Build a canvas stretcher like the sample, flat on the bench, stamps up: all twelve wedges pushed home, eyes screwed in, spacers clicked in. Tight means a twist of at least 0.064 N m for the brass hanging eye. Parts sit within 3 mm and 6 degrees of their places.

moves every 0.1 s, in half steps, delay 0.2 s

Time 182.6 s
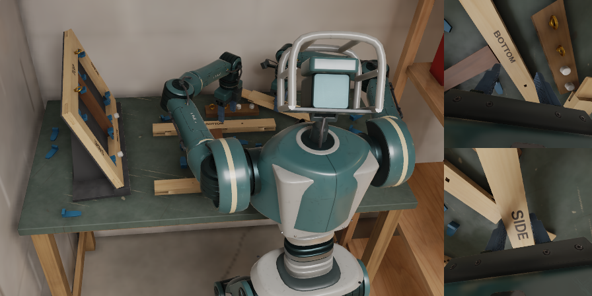C543 R562775602501600500546499589042e625709560 L515777592500600499551501586064e478709529

hold
R500500500
hold
L500500500500500500500
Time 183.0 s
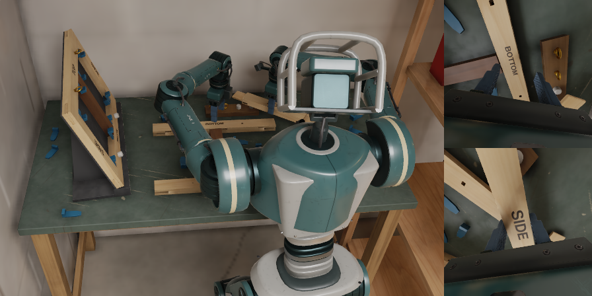C543 R558775599501600500547500589042e622709560 L510777592500600499535501594064e474709527

B499501495
B497502485
B495504473
B493506463
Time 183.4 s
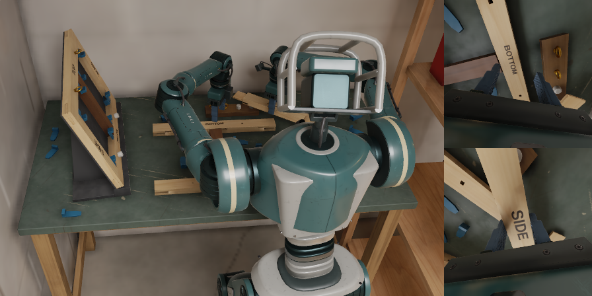C543 R559775599501600500547500588042e622709560 L511777593500600499536501593064e474709527

B492508453
B490510445
B489511438
B488512432
